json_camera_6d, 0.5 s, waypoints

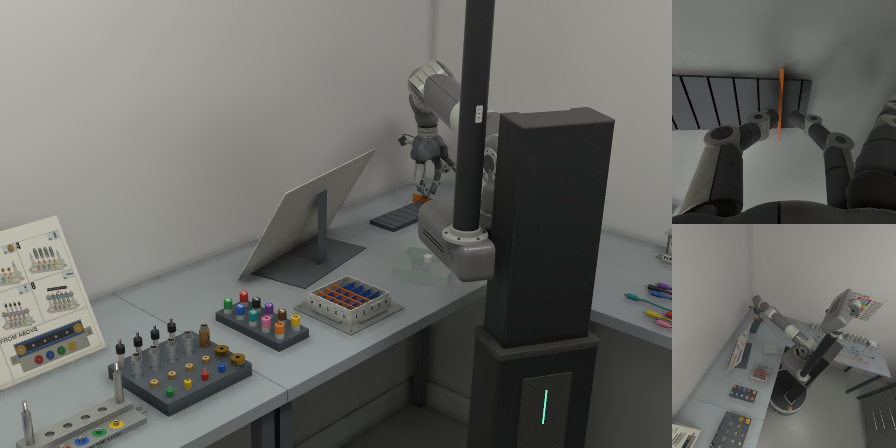R 280 -105 2731, 8 89 45, 67 -38 64, 12, tips 0 -19 176, 30 125 157, 0 16 178, -30 125 157. Camera 976, 1 -93 -37
{"arm": {"position": [0.280, -0.105, 2.731], "rotation": [-0.735, -0.253, 0.629, 0.674, -0.377, 0.636], "gripper": 0.012, "thumb": [0.000, -0.019, 0.176], "index": [0.030, 0.125, 0.157], "middle": [0.000, 0.016, 0.178], "ring": [-0.030, 0.125, 0.157]}}

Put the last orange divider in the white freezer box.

{"arm": {"position": [0.280, -0.082, 2.736], "rotation": [-0.736, -0.261, 0.625, 0.674, -0.373, 0.638], "gripper": 0.012, "thumb": [0.000, -0.019, 0.175], "index": [0.030, 0.124, 0.157], "middle": [0.000, 0.016, 0.178], "ring": [-0.030, 0.125, 0.157]}}
